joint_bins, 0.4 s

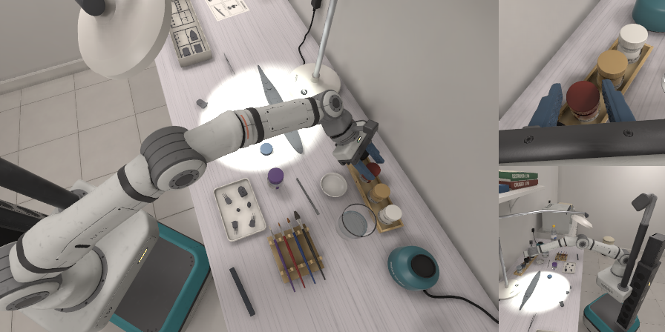R joints -55 66 45 121 -57 95, 659 578 68, 79 -13 -60, -18 -98 -2, 47. Torso joints 350. Camera 515 190 718, -23 36 -91, 90 43 -6

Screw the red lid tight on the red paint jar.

133 106 172 109 173 129 109 128
